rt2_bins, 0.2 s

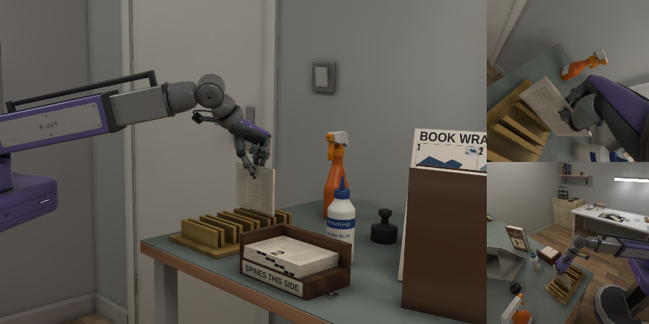R 698 215 167, 22 -12 -97, 49 87 0, 1, tips 15 41 121, 23 58 121, 5 55 123, -8 29 70, -16 30 60. Base. Camera 1195 -1304 487, -32 93 -19, 94 33 1

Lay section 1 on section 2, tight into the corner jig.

0 127 127 132 128 128 128 255 128 128 128 128 128 128 128 128 128 128 127 126 128 128 128 128 128 128
